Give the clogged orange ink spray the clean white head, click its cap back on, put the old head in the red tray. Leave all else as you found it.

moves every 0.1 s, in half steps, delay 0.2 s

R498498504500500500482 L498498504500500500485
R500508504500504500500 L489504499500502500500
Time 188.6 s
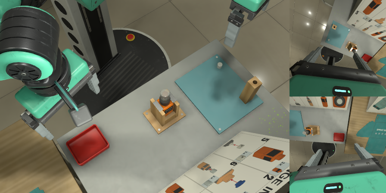C565 R460636301500600500435499424110e371606305 L547635348500600500435501424110e579592435

R504526506500512500465e504520491 L477514494500508500473
R505542504500518500500e504534486 L457528484500510500500
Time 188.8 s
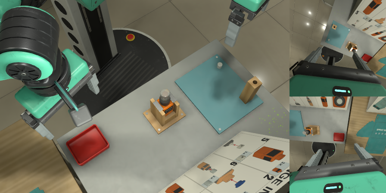C565 R460636301500600500435500424097e371606305 L547635348500600501435501424096e579592435

R505548504500520500481e503532488 L438538476500512500485
R505550504500520500500e500528491 L425546472498512499500
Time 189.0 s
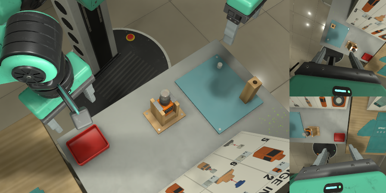C565 R460640301499600500431499428074e371608304 L544637346500600501433501426079e578593433

R506550507501520498482e497518497 L418548473498510499485
R506548507501518498500e499516497 L418550473499510502500
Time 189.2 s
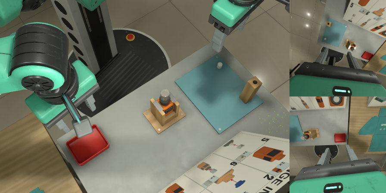C565 R461645301499600500426499433055e372612303 L537642343500600501430501429064e576594429

R504542506498514499500e501524494 L419552471499512502497
R503530503498508499500 L423554471500512500500
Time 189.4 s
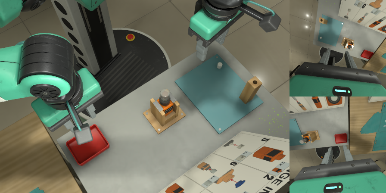C565 R462651301500600500421500439037e371614302 L528647340501600500427501432049e573595424

R503512503 L423556471500510500500
R500500504 L434564476497510501500
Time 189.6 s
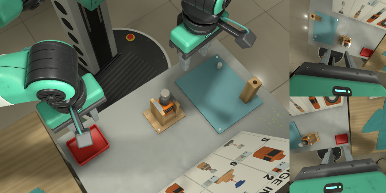C565 R462656302500600500418500442037e371617302 L519653337500600500424500435046e569598418

L450572484497512501500
L470568493499510502500
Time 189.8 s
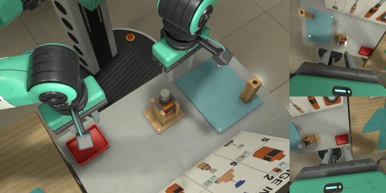C565 R462657302500600500418500443037e371618302 L511660333500600501422501438046e565601412

L487554499500506500500
L497532501
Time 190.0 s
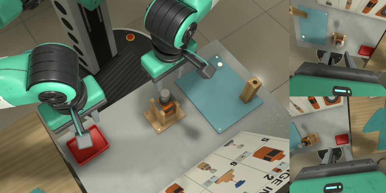C565 R462657302500600500418500443037e371618302 L507666332500600500420500441046e562605408

L501514503
hold
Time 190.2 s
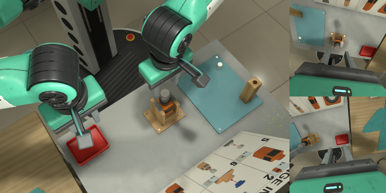C565 R462657302500600500418500443037e371618302 L505673331500600500418500443046e561608406

hold
L498498504
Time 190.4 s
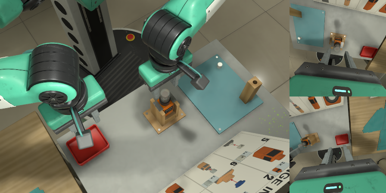C565 R462657302500600500418500443037e371618302 L506674331500600500418500443046e562609406

hold
hold
R500496504
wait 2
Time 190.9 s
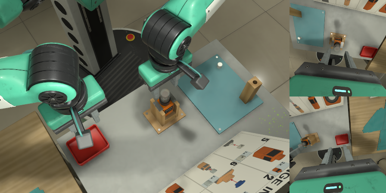C565 R462657302500600500418500443037e371618302 L505674331500600500418500443046e562609406

L501500503
L503516503
L504534502500500500496
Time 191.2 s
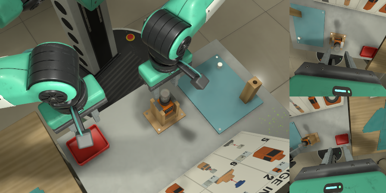C565 R462656302500600500418500443037e371618302 L505674331500600500418500443046e562609406

R500498504 L504544502
L501546503500500500492
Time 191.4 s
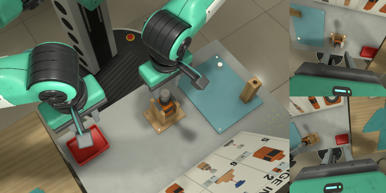C565 R462656302500600500418500443037e371618302 L506674331500600500418500443046e562610406

L500536504e500516496
L501522503e499508497
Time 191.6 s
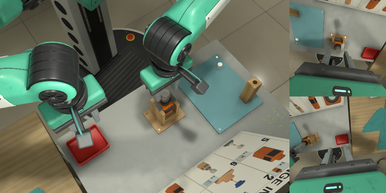C565 R462656302500600500418500443037e371618302 L506679331500600500418500443042e562613405

L501508503
hold
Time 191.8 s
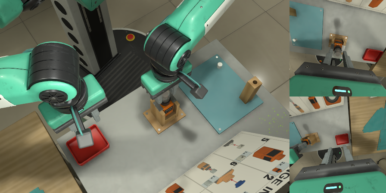C565 R462656302500600500418500443037e371618302 L506685331500600501418500443034e562615405

hold
L499498502497500501466
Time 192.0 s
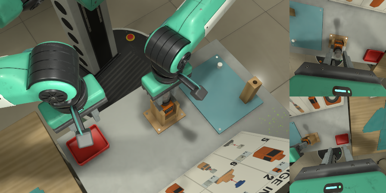C565 R462656302500600500418500443037e371618302 L506686332500600501418501443034e562615405

hold
L500498504500500500500
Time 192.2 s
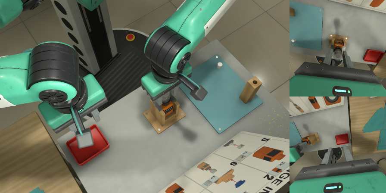C565 R462656302500600500418500443037e371618302 L506686331500600500418500443034e562615405

hold
L499498502
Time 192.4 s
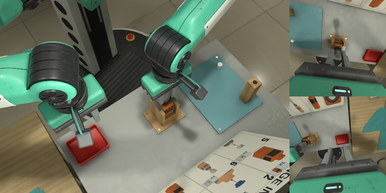C565 R462656302500600500418500443037e371618302 L506686331500600500418500443024e563615405

hold
hold
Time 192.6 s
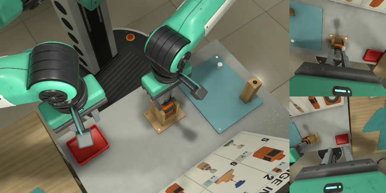C565 R462656302500600500418500443037e371618302 L506686332500600500418500443024e563615405

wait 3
L500496504
L499496506
hold
